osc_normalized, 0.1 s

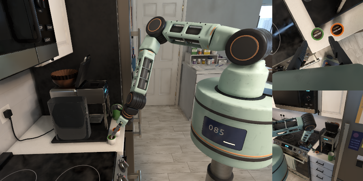R 290 -477 92, 24 -46 -85, -89 -46 0, 60. Camera 736 115 626, -67 -64 -38, -69 72 -2

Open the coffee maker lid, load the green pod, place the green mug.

[0.012, -0.014, -0.030, 0.000, 0.000, 0.000, -0.49]
